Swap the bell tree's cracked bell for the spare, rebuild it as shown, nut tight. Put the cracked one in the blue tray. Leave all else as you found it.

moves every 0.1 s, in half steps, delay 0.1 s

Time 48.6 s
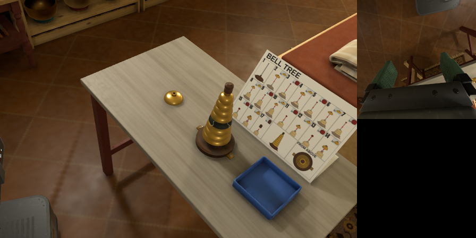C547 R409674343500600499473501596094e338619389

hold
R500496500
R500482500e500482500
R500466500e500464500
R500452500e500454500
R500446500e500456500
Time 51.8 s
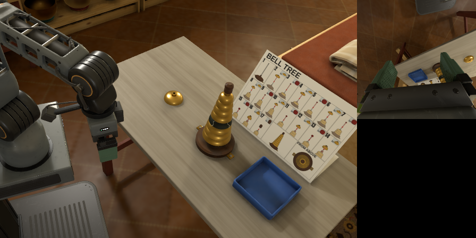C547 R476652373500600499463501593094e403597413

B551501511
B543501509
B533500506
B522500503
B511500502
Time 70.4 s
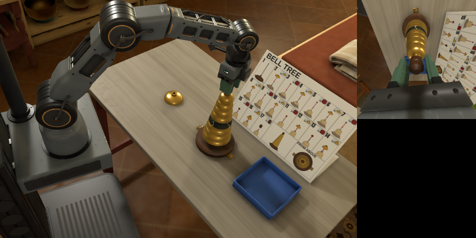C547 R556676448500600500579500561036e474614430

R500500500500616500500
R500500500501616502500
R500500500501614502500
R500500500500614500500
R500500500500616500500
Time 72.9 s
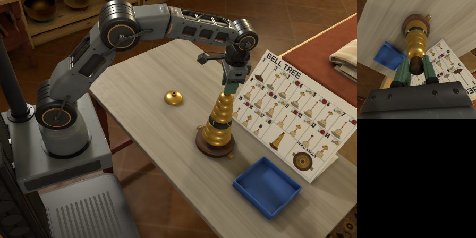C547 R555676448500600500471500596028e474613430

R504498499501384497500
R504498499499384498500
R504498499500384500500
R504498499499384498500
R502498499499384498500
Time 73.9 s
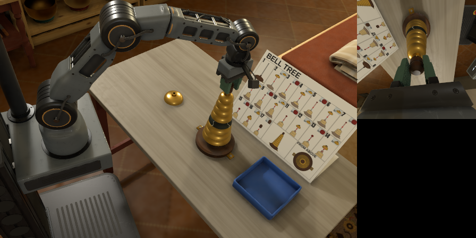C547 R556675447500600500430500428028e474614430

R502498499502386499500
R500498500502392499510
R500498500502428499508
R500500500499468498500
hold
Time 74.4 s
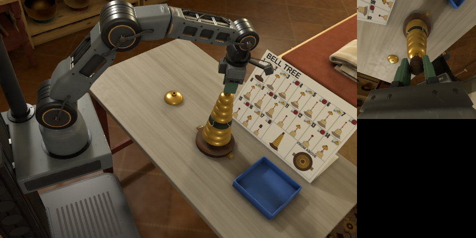C547 R556675447500600500497500400035e474614430

R500500500
hold
hold
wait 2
R500500500500546500500
R500500500501592502500
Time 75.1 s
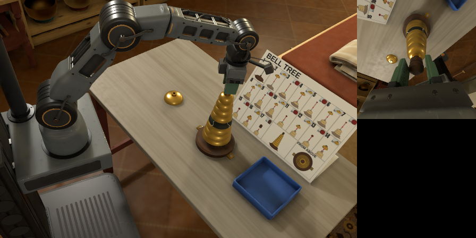C547 R556675447500600500486500401036e474613430

R500500500501612502500
R500500500500614500500
R500500500500616500500
R500500500500616500500
R500500500500614500500
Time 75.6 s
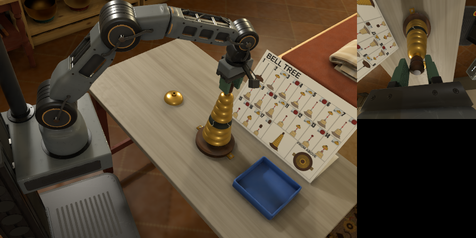C547 R556675447500600500408501461036e474613430

R500500500501614502500
R500498500501614502500
R500500500499614503500
R500500500498616501500
R500500500500616500500
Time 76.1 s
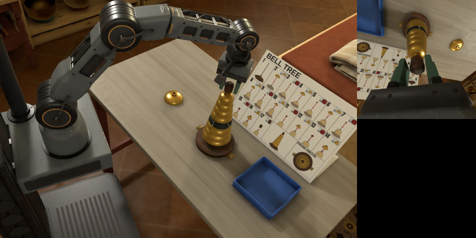C547 R556675448500600500419500559036e474614430

R500500500500614500500
R500500500501614502500
R500500500501616502500
R499500498500616500500
R499500498500614500500
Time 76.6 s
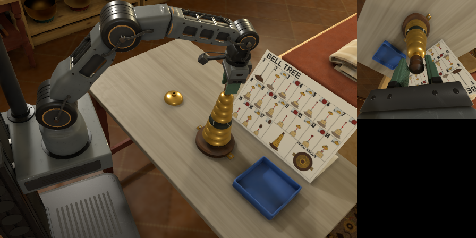C547 R556675447500600500509500600036e474613430

R500500500500614500500
R501500502501614502500
R500500500501616502500
R500500500500616500500
R500500500498616501500
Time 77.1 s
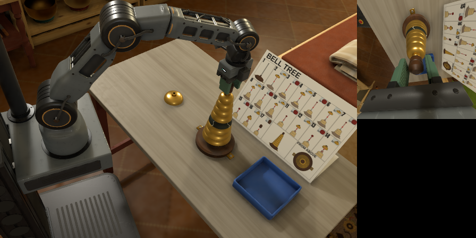C547 R556675447500600500590500543036e474613430

R500500500500614500500
R500500500500614500500
R500500500500616500500
R500498500501616502500
R500500500501614502500
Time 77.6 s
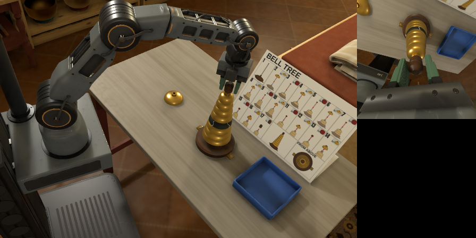C547 R556675448500600500583500445036e474614430

R500500500500606500487
R500500500500572500500
R500500500500524500500
R500500500500462500500
R501500497500412500500
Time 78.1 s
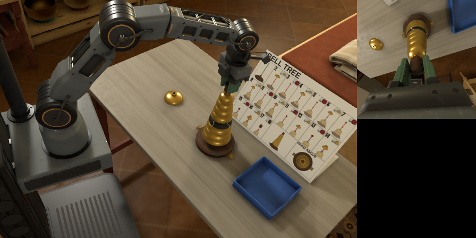C547 R556675448500600500555500416028e474613430

R501500497499390498500
R501500497499384498500
R501500497499384498500
R501500497499384498500
R503500497499384498500
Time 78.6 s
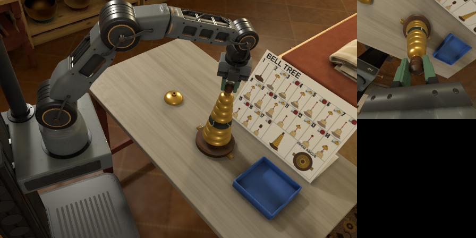C547 R555675448500600500600500501028e474613430

R503500497499384498500
R503500497499384498500
R503500497501384497500
R503500497501384497500
R503500497501386497500
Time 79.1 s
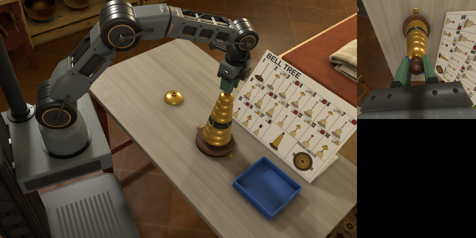C547 R555675448500600500550500587028e474613430

R503500497499386498500
R504500499499384498500
R504500499499384498500
R504500499499384498500
R504500499501384497500
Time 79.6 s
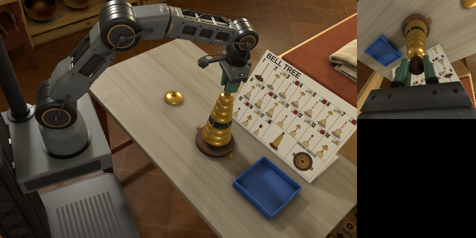C547 R555675448500600500452500588028e474613430

R504500499502384499500
R504500499499384498500
R504500499499384498500
R502500499499384498500
R502500499499384498500
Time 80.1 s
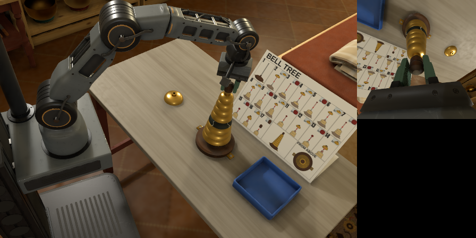C547 R555675447500600500400500503028e474613430

R502500499501384497500
R502500499501384497500
R502498499501384497500
R502498499499386498500
R502498499499386498500
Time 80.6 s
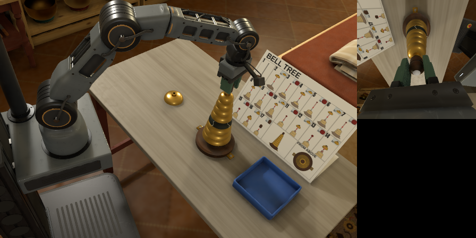C547 R556675448500600500446500416028e474614430

R502498499501392497510
R502498499502428499508
R502500499500468500500
hold
hold
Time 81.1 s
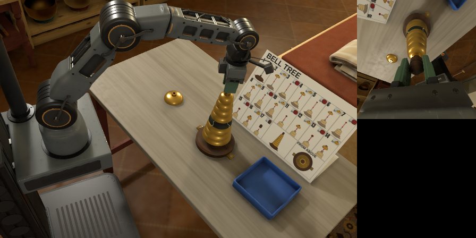C547 R556675448500600500498500400034e474614430

R500500500
hold
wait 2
R500500500500546500500
R500500500500592500500
R500500500500614500500
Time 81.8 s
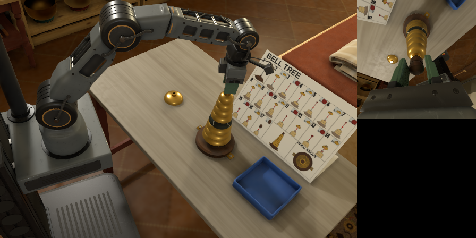C547 R556675448500600500476500403036e474614430

R500500500500614500500
R500500500500616500500
R500500500501616502500
R500500500501614502500
R500500500500614500500
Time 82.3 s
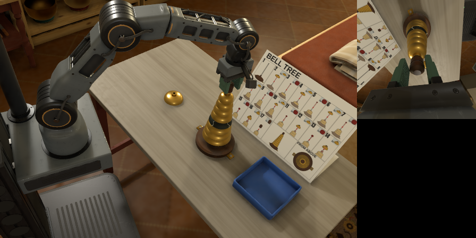C547 R556675448500600500404500471036e474614430

R500500500500614500500
R500498500500616500500
R499500498501616502500
R500500500501614502500
R500500500501614502500
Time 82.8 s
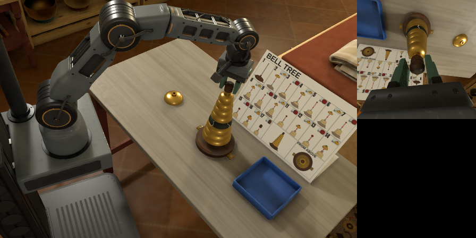C547 R556675447500600500426500567036e474613430

R500500500500616500500
R500500500498616501500
R500500500501614502500
R500500500501614502500
R499500498500616500500
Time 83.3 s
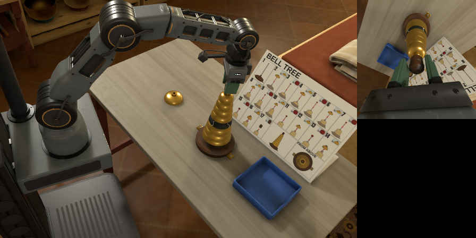C547 R556675448500600500519500598036e474614430

R500498500500616500500
R501500502500614500500
R500500500501614502500
R500500500501614502500
R500500500500616500500
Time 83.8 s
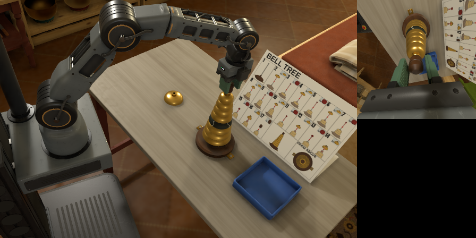C547 R556675448500600500594500534036e474614430

R500500500498616501500
R500500500500616500500
R500500500500614500500
R500500500500614500500
R500500500501608502487
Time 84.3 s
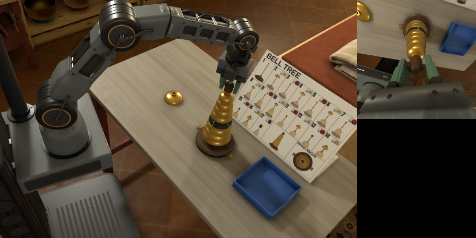C547 R556675447500600500578500437036e474613430

R500500500501572502500
R499500498500524500500
R500500500499462498500
R500500500499414498500
R501498497500390500500
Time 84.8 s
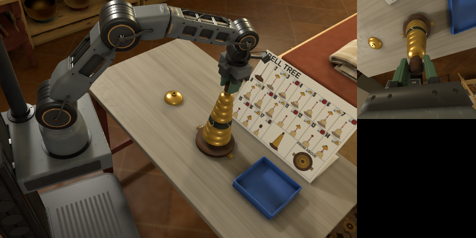C547 R556675448501600500561500421029e474613430

R501498497500386500500
R501498497499384498500
R501498497499384498500
R503498497499384498500
R503498497499384498500
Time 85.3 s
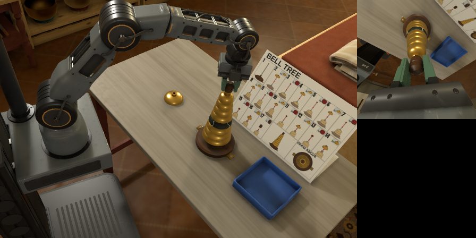C547 R555675448500600500599500511028e474614430

R503498497501386497500
R503498497501386497500
R503498497501384497500
R503498497499384498500
R503498497499386498500
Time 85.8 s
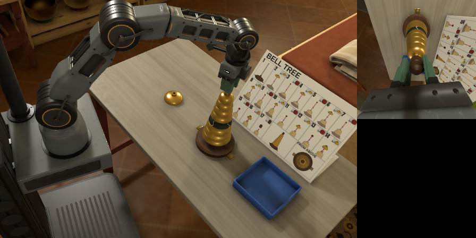C547 R555675448500600500542500591028e474613430

R503498497501386497500
R504500499502384499500
R502500499500384500500
R502500499499384498500
R502498499499386498500
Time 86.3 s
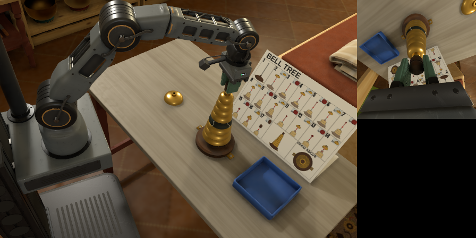C547 R555675447500600500444499583028e474613430

R502498499499386498500
R502496499499394498500
R502498499499430498500
hold
R500500500500496500500
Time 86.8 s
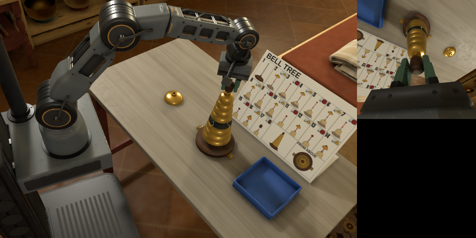C547 R556674447500600500401500515028e474613430

R500500500500500500490
hold
hold
hold
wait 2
R500484500
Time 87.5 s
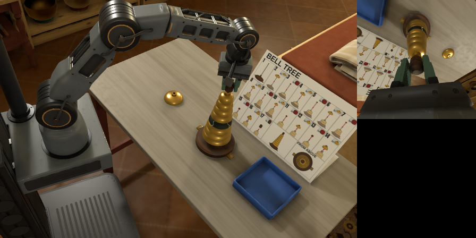C547 R556674447500600500401500515028e473613430

R500470500
R502456499502498499500
R503456497502496499500
R510472486500494500500
R520494474500492500500
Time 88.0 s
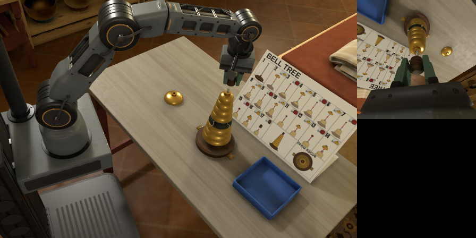C547 R556666447501600501401501513028e473613430

R534520458500486500500
R540540445500480500500
R544558439500474500500
R546568439500468500500
R542580446499464498500
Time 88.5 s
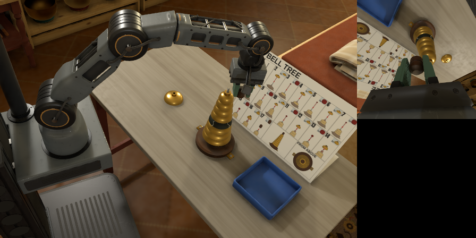C547 R565674435500600501400500496028e483621425

R535590455499460498500
R526596465499458498500
R520600474499458498500
R514602480499460498500
R512604485500462500500
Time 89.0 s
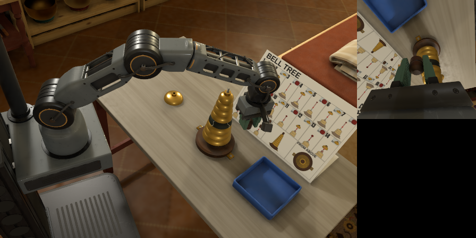C547 R573699425500600501408501461028e491631422

R509606488500464500500
R505606492499468498500
R504604494499474498500
R503602497500480500500
R504596499500486500500
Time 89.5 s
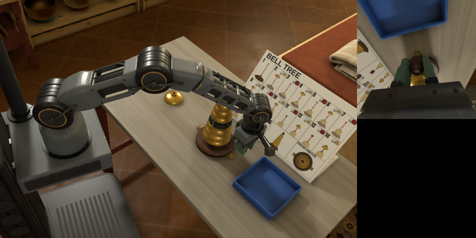C547 R575726422500600500423500436028e498643421

R502584499
R500562500499498498500
R500542500
R500522500
hold
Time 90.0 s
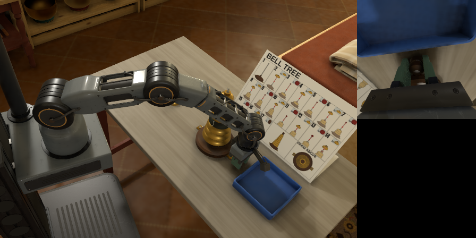C547 R575743422500600500426500432028e501652421

hold
R500502500500500500510
hold
hold
hold
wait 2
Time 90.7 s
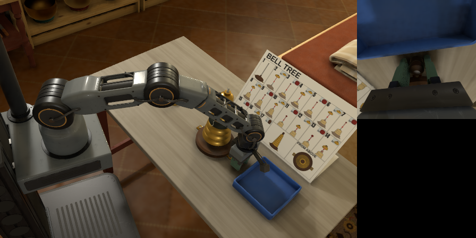C547 R575744422500600500426500432038e501652421

hold
hold
R498486501
R498468501500500500497
R500444500
R500426500499500498500
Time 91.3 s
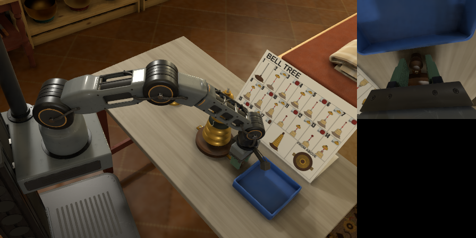C547 R575737422501600500426501433038e500648421

R497408503496498495500
R495398504491498493500
R496392506485498488500
R496394506481498483500
R493394509479496478500
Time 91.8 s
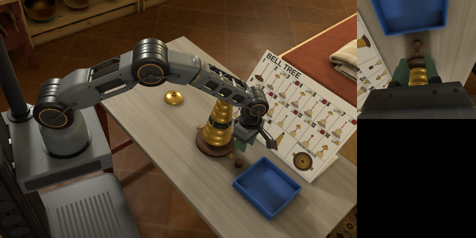C547 R574712423510599491427501431035e491631424

R490394512476496475500
R487394516473496472500
R483396519470496470500
R479398525470496470500
R474400529469496469500
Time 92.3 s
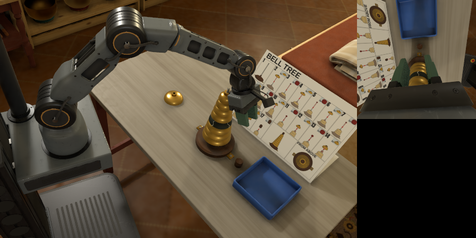C547 R570684427535588469430502428035e474613429

R469406537469496469500
R461412544469496469500
R455420551470498470500
R448430557470498470500
R442446564473498474500
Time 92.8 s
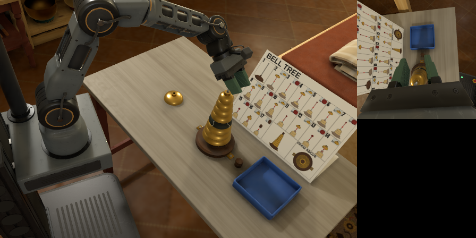C547 R560662439558564449433502425035e457604433

R438462569477498477500
R438488569480498480500
R445514565484498485500
R463542545490500489500
R483558523494500494500
